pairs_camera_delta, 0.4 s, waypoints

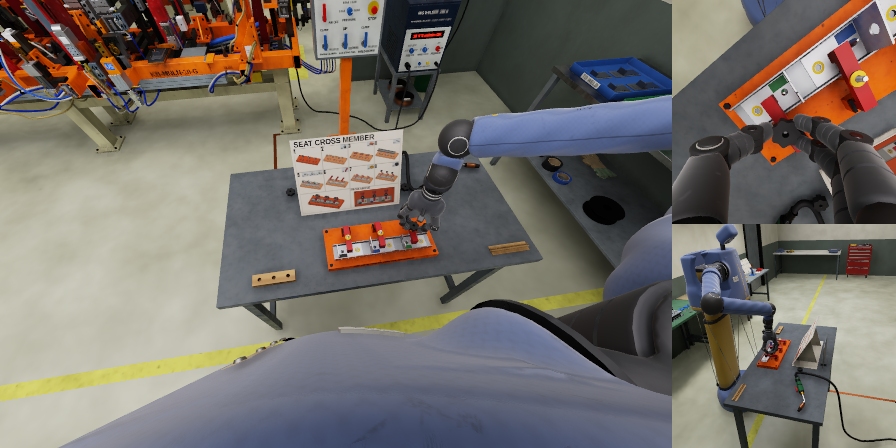R 282 5 868, -1 53 85, -86 -43 27, 24, tips 0 -24 176, 15 21 177, -15 24 178. Base. Head -8 58. Camera 843, 0 -53 -85

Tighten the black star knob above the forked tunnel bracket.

position x=+1 y=-3 z=+1 rotation rx=+0.1 ry=+0.4 rz=+0.5 grip=+8 thumb thumb_x=+0 thumb_y=-5 thumb_z=+1 index index_x=+0 index_y=+5 index_z=+1 middle middle_x=+0 middle_y=+5 middle_z=+0 | base forward=+0 left=+0 turn_left=+0.0
